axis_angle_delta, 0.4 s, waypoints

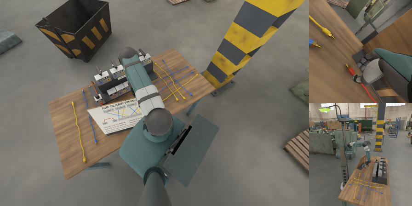R 354 -159 862, 2 10 -99, -94 33 1, 28, tips 15 25 124, 21 69 125, 4 68 125. Base. Head -51 63. Camera -21 124 1811, 28 -35 -89, -78 -62 0

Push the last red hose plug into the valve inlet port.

position: -0.1 -0.3 -2.8; rotation: 0.02 -0.06 -1.00 0.3; gripper: 2.8; thumb: 0.1 -0.1 0.0; index: 0.0 0.0 0.0; middle: 0.0 0.0 0.0
base: 0.0 0.0 0.0
head: 0.1 0.0
